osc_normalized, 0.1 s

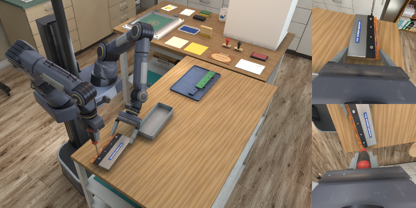R 534 -237 183, 0 1 -100, 100 10 0, 29. L 504 -81 24, 26 -78 -58, -95 -31 0, 96. Camera 1221 -571 996, -53 53 -66, 71 71 1

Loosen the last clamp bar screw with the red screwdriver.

[0.005, 0.001, -0.002, 0.000, 0.002, -0.310, 1.00, 0.000, 0.000, 0.000, 0.000, 0.000, 0.000, -0.59]
